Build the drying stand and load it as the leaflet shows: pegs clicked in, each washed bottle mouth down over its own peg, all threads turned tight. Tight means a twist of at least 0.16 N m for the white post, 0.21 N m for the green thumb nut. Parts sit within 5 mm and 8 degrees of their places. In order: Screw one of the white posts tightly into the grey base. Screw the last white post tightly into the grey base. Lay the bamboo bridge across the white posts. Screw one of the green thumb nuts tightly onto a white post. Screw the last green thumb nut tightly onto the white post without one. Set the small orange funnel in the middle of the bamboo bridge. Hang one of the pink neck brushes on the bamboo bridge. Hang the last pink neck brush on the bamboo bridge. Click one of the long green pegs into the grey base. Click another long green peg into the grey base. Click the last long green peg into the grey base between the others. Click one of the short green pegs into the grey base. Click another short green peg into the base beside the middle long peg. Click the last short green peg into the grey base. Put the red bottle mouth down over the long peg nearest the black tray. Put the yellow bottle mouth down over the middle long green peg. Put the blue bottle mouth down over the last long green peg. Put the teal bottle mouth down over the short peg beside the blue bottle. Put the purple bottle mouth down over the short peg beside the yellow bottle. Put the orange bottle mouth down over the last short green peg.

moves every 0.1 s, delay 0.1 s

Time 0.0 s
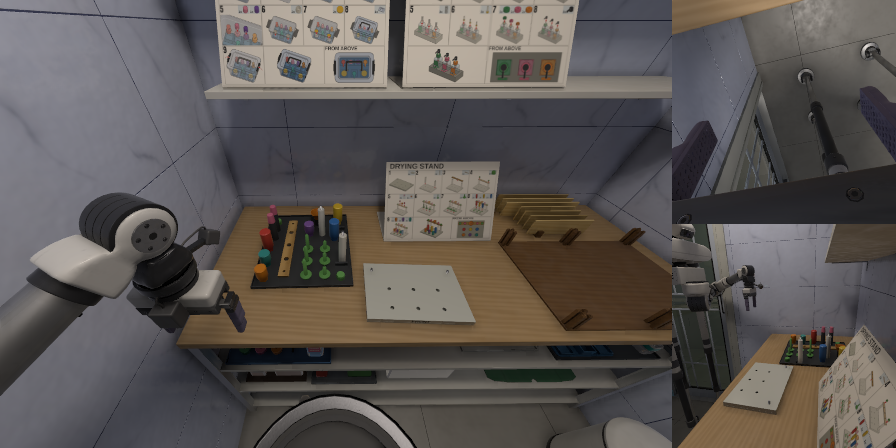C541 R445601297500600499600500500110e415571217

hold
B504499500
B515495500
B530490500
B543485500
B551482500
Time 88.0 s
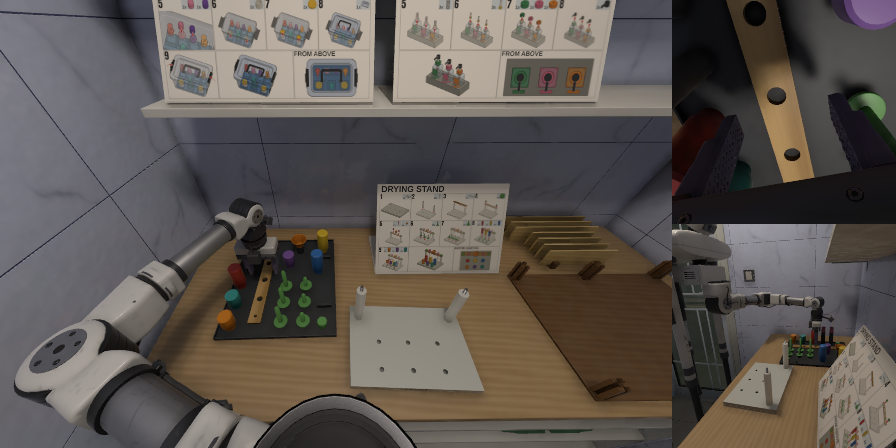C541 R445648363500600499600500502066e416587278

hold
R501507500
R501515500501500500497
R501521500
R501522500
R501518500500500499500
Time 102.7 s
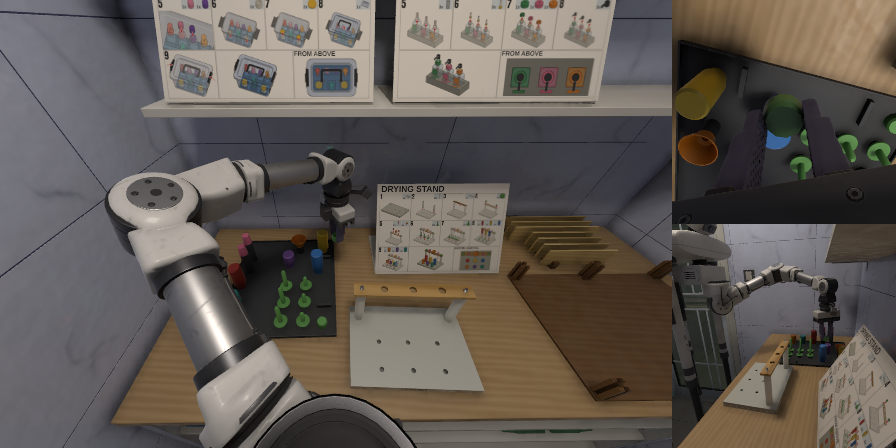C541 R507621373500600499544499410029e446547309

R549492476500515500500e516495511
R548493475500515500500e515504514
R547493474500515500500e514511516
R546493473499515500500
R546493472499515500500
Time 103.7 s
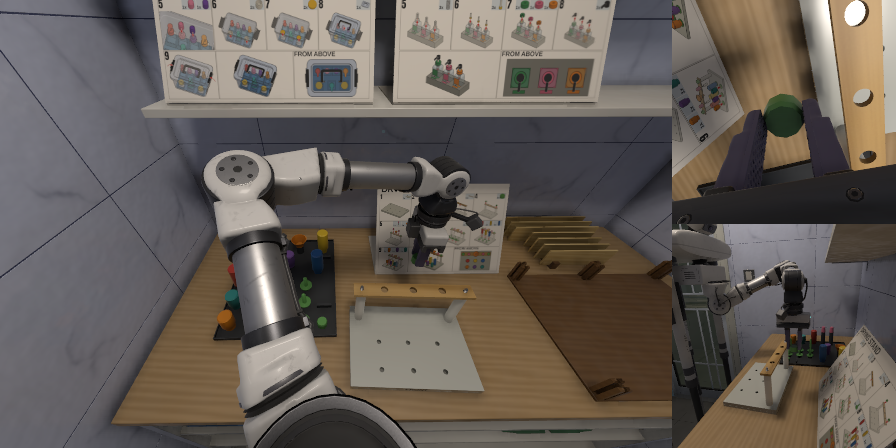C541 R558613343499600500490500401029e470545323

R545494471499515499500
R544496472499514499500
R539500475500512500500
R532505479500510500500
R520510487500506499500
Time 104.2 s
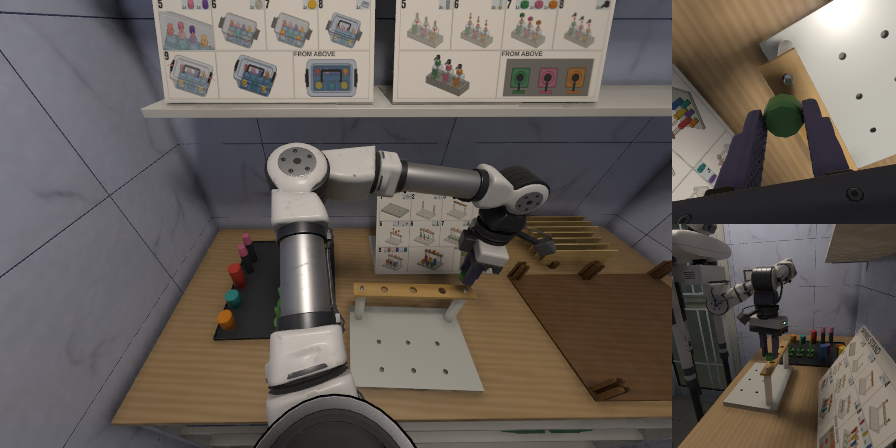C541 R579612329499600499466499406029e490546328

R509512494500503499500
R503507498
R501502500
hold
hold
hold
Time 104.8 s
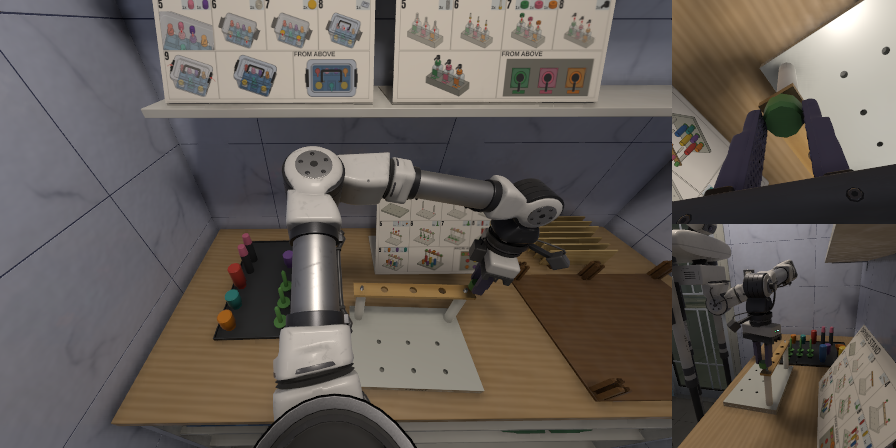C541 R582615327500600499464499407029e492547329

R498501500
R496502501
R495503502
R495503502
R495503501
R496504501
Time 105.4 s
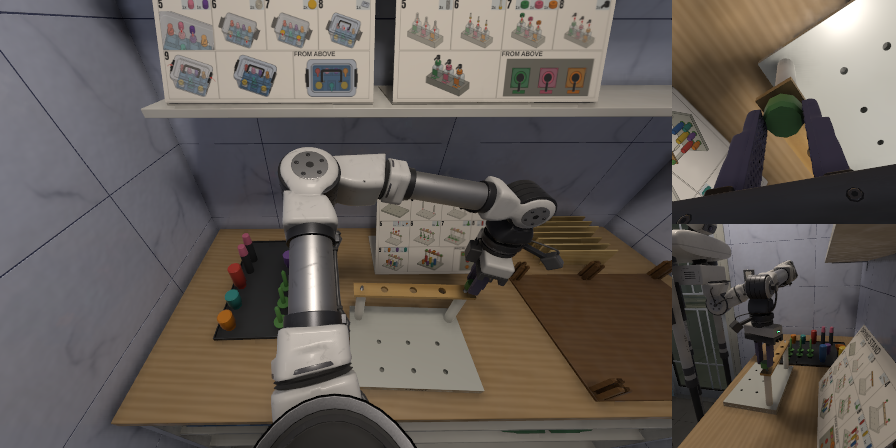C541 R580617328500600499464499407029e490548329

R498505500
R499506500
R500505500500500501500
R500506500
R500505500
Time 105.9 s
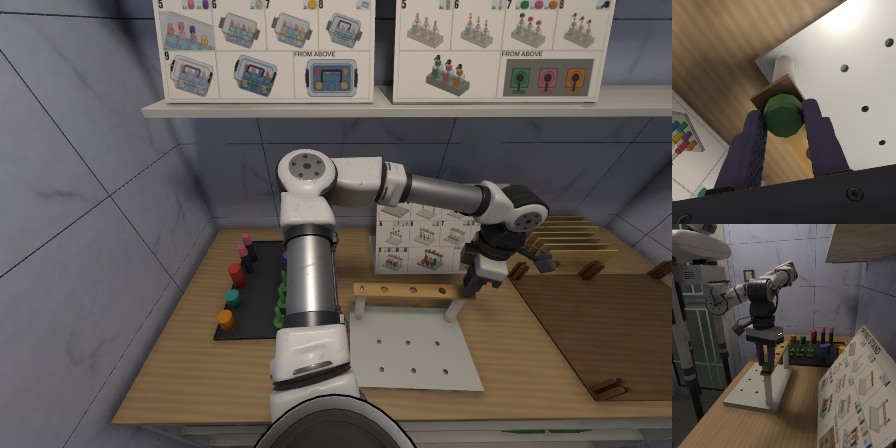C541 R579619328499600499464499407029e490549329

R500500500
hold
hold
hold
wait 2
R501500499499522500500
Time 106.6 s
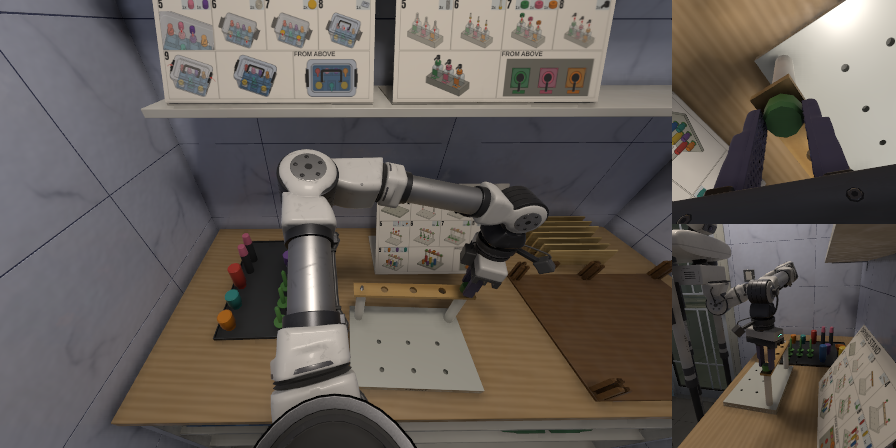C541 R579619328499600499464499407029e490549329

R501500499499543500500
R500500499499551499500
R500500499499552500500
R500500499500551500500
R500500499500551500500
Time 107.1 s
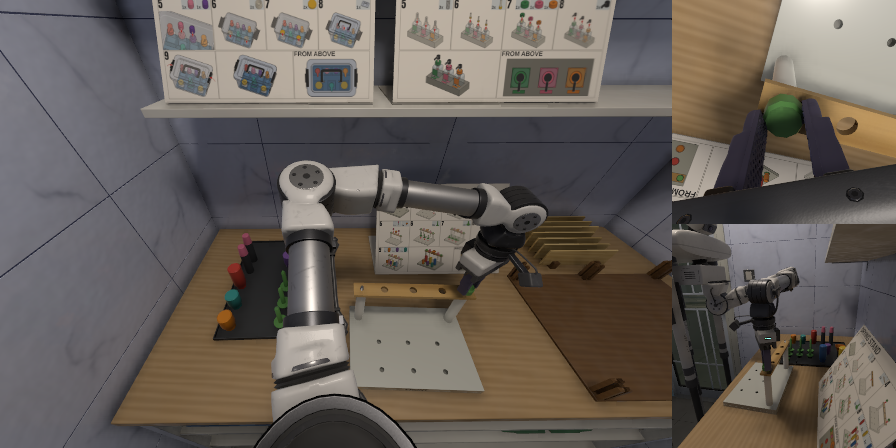C541 R579619328499600499405499470029e489555331

R500500499499551500500e500518505
R500500499499551500500
R500500499500552500500
R500500499500552500500
R500500499499551500500
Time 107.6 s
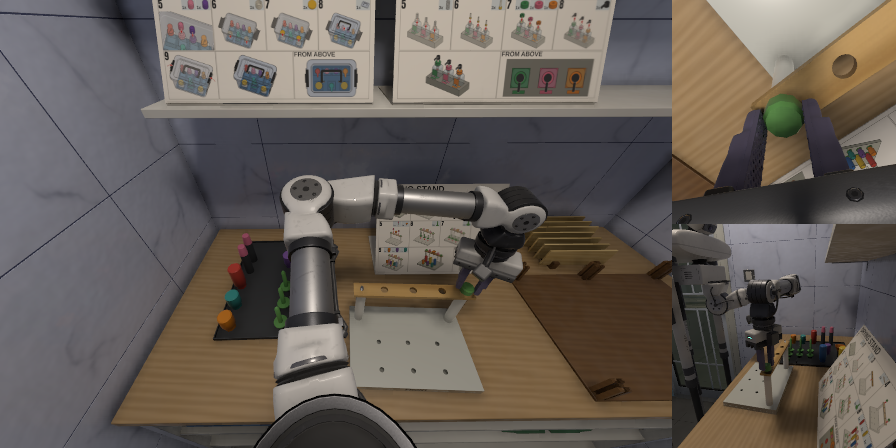C541 R579620328499600499422500562029e489563333

R500500499499551500500
R500500499500551500500
R500500499500549500500
R500500499499537500500
R500500499499524500500
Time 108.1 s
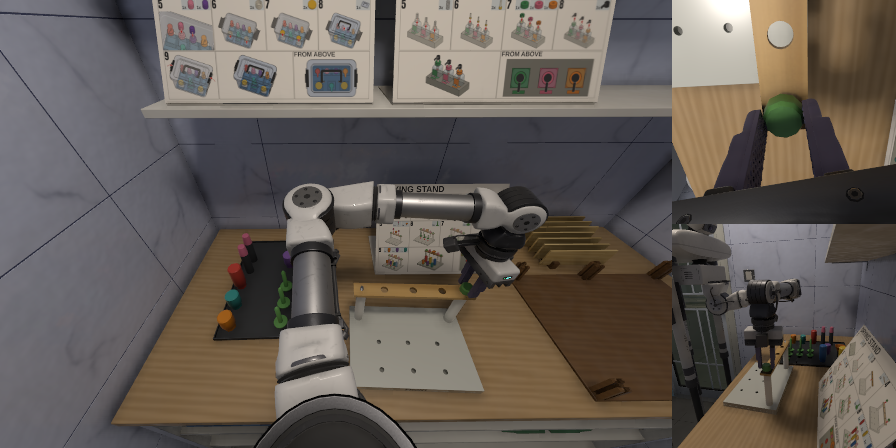C541 R579620328499600499498501600029e489567334

R500500499500518500500
R500500500499517500500e500507501
R500500500499517500500
R500500499500519500500
R500500499499531500500
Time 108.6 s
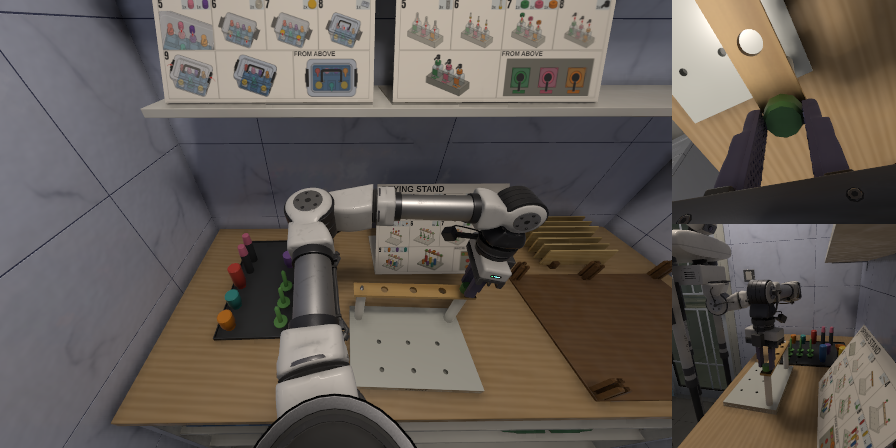C541 R579620328499600499532501595029e490569334

R500500500499544500500
R500500500499550499500
R500500499499551499500
R500500499500551500500
R500500500500551500500
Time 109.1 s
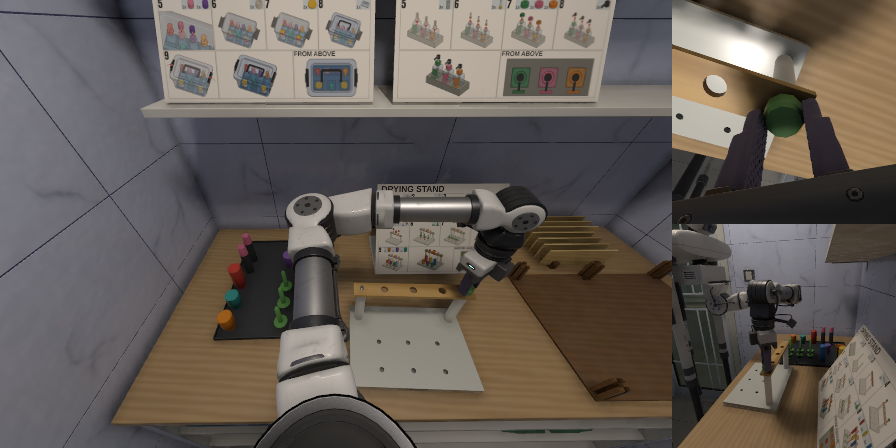C541 R579620328499600499594501533029e490572335

R500500500500551500500e502510501
R500500500500551500500
R500500500500552500500e499498500
R500500500500552500500e498489499
R500500500500551499500
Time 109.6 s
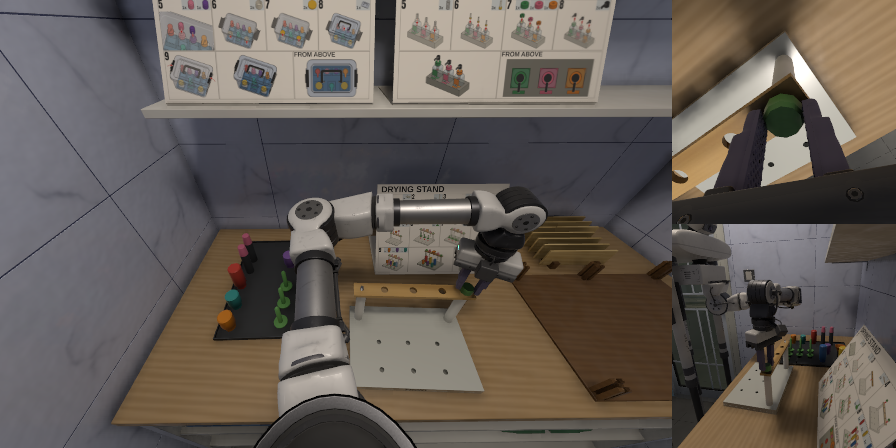C541 R579620328499600499581501441029e490573335

R500500500500551499500
R501500500500551500500
R501500499500548500500
R500500499499530499500
hold
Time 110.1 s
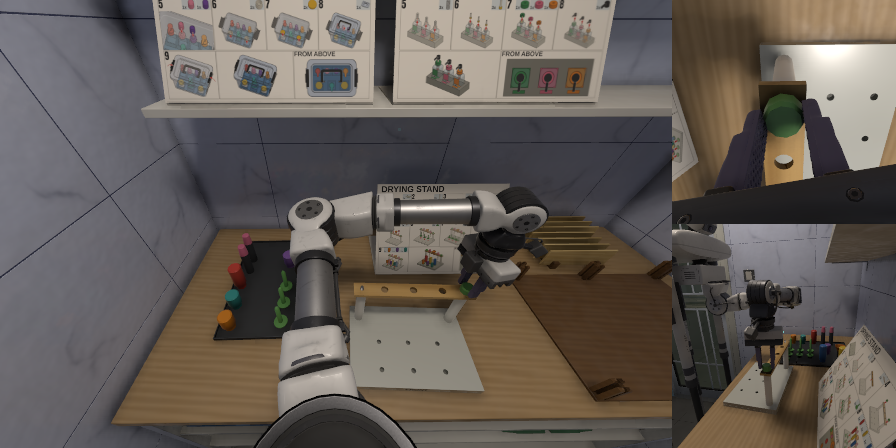C541 R579620328499600499511499401029e490575335

hold
hold
R501500500500501500510
R501500500500501500508
hold
hold
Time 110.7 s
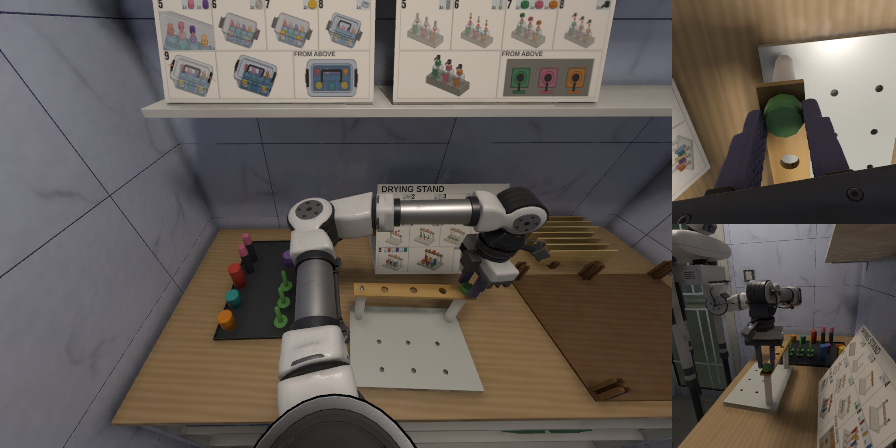C541 R579620328499600500509500400029e490575335

hold
hold
R499500500500487500500
R499500500500465500500
R500500500500450500500
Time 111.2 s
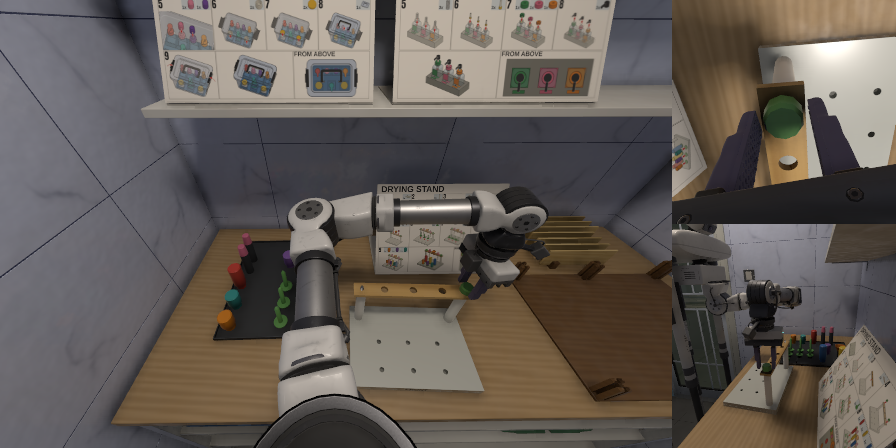C541 R579620328499600499523500403037e490574335

R500500500500446500500
R500500500500445500500
R500500500500445500500
R500501500500445500500
R500500500500445500500
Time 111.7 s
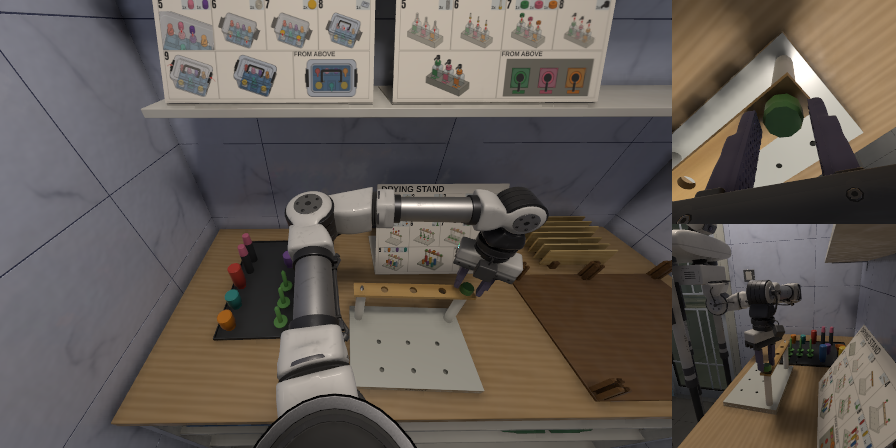C541 R579620328499600499595501469037e490569334

R500500500500445500500
R500500500500445500500
R500500500500445500500e499495499
R500500500500445500500
R500500500500445500500
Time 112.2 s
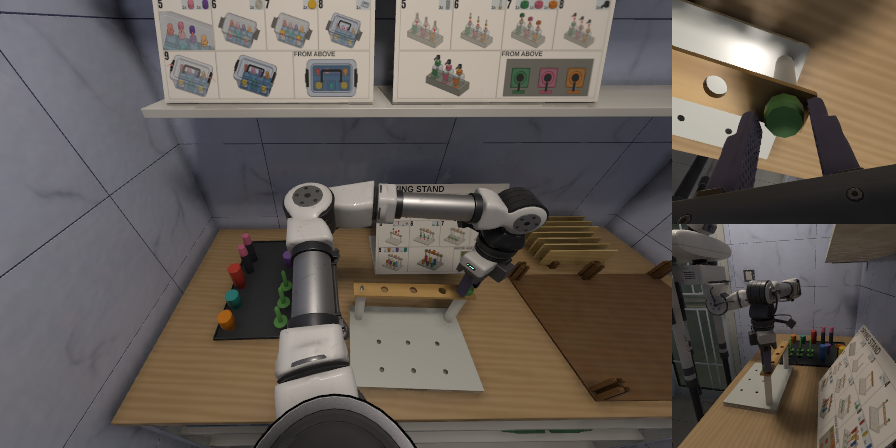C541 R579620328499600499574502567037e490565334

R500500500500445500500
R500500500500445500500
R500500500500445500500
R500500500500445500500
R500500500500445500500
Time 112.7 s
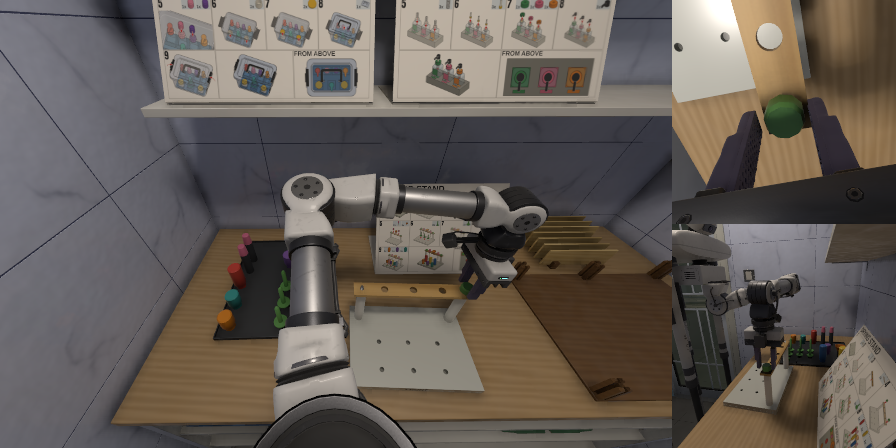C541 R579620328499600499480501598037e489559332

R500500500500445500500
R500500500500445500500
R500500500500445500500
R500500500500445500500e501493498
R500500500500446501500e500502501
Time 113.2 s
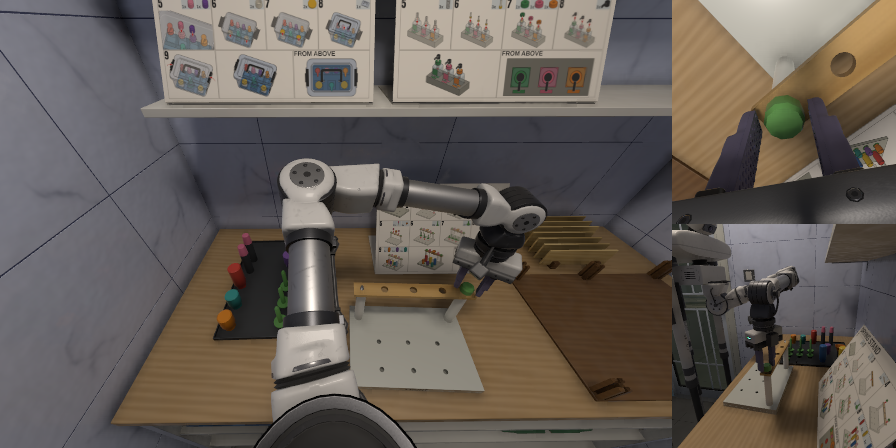C541 R579620328500600499405500532037e489552330

R500500500500446501500
R500500500500445500500e500503501
R500500500501445500500e499506502
R500501500500445500500
R500500500500445500500
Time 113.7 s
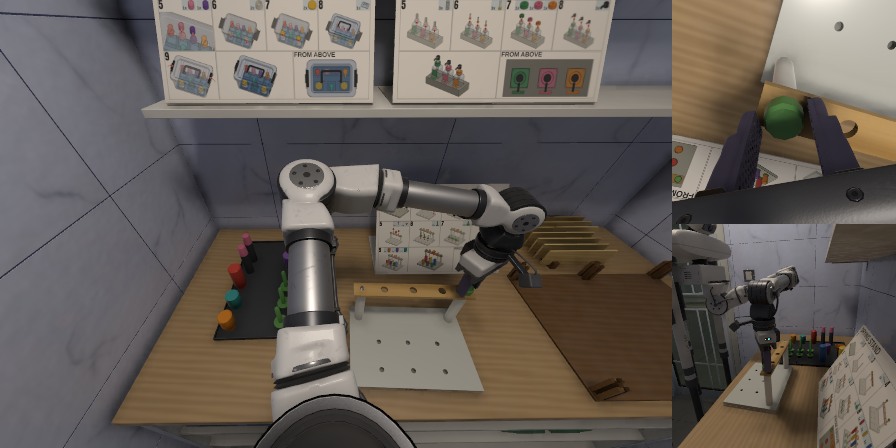C541 R579620328500600499424499435037e489552330

R500499500500457501482
R500500500500479500500
hold
hold
hold
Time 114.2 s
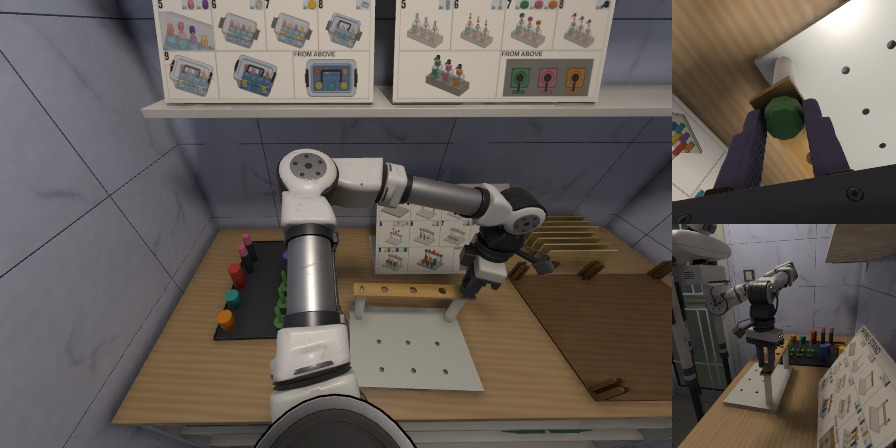C541 R579620328500600499465499406028e490548329

hold
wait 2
R500500500500522500500
R500500500500543500500
R500500500500551500500
R500500500500551500500e499516505
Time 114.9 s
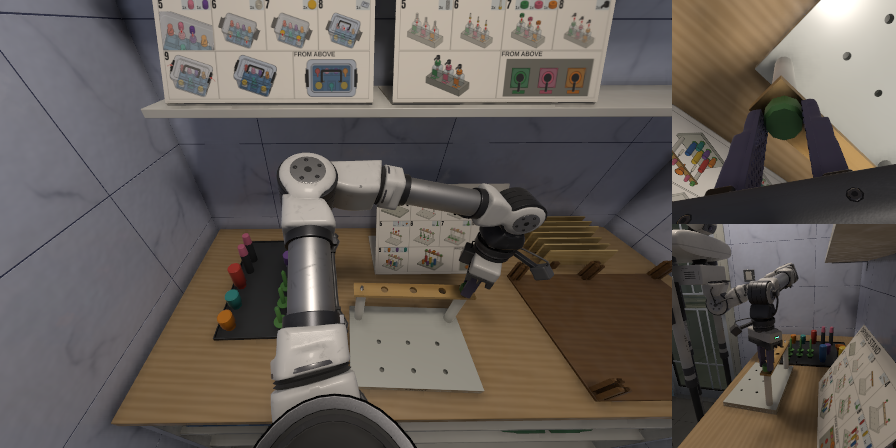C541 R579620328499600499430499429028e489552330

R500500500500551500500
R500500500500551500500
R500500500500551500500
R500500500500552500500
R500500500500552499500
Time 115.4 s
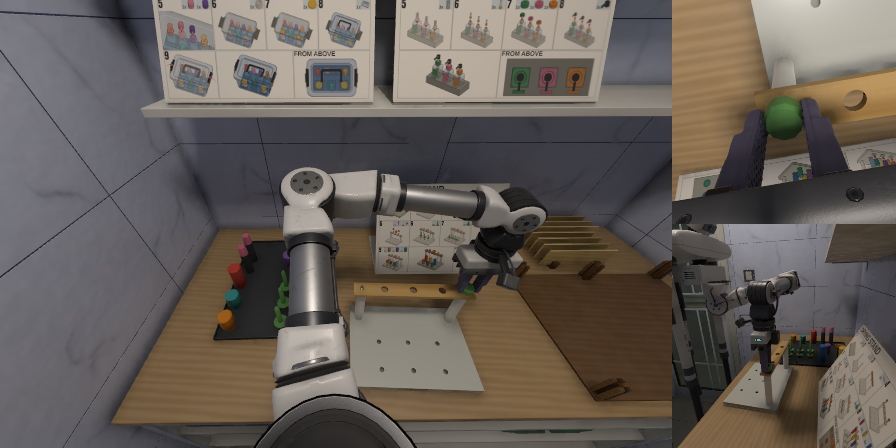C541 R579620328499600499402499518028e489559332

R500500500500551499500e500514503
R500500500500551500500
R501500500500551500500
R501500500499551500500
R501500500499552499500
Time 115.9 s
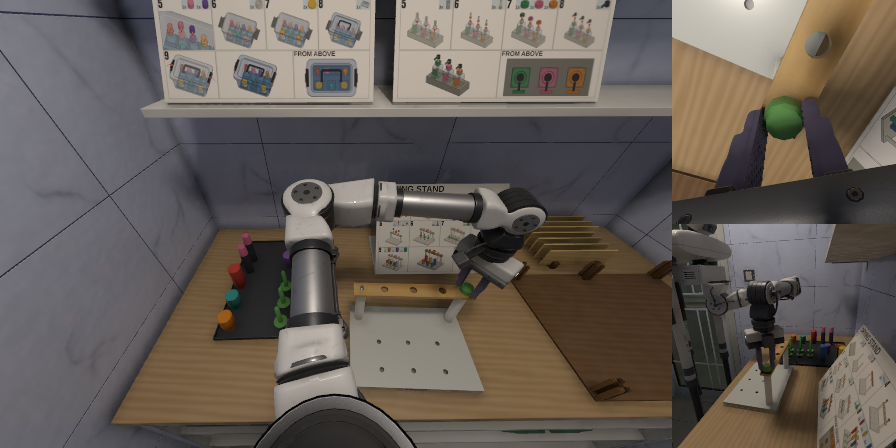C541 R579620328499600499459500591028e489565334

R500500500499552499500
R501500499499551500500
R501500499500551500500e502512502
R501500499499551499500
R501500499499551500500
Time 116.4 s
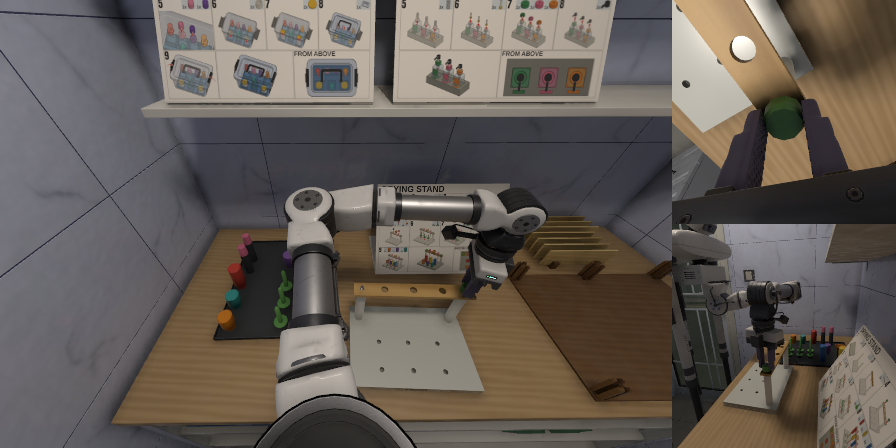C541 R579620328499600500552501585028e490571334

R500500499500552500500
R500500499499552500500
R500500499499551500500
R500500499500551500500
R500500499500552500500
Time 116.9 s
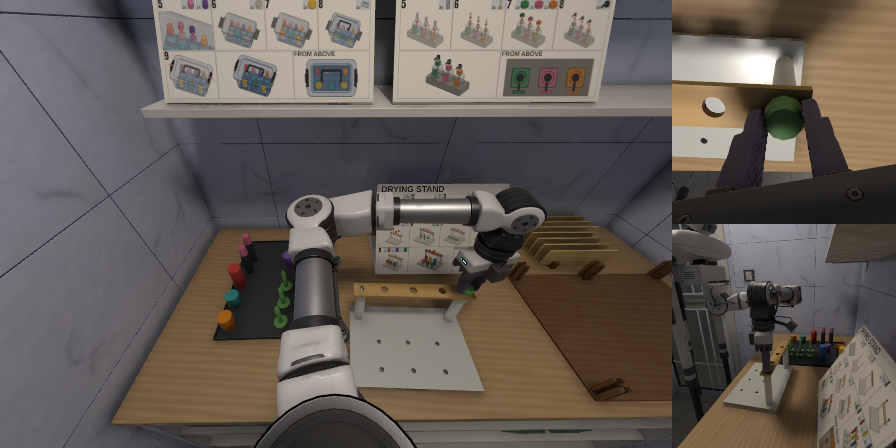C541 R579620328499600500600501496028e490574335

R500500499499552500500e501510501
R500500499499551500500e501504500
R500500499500551500500e499490499
R500500499500551500500
R500500499500552500500
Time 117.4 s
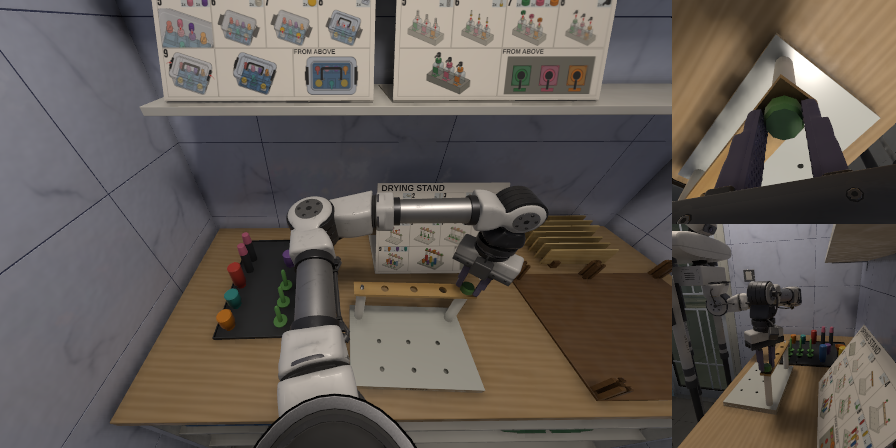C541 R579620328499600499561500420028e490573335

R500500499500548500500
R500500499499530500500
hold
hold
hold
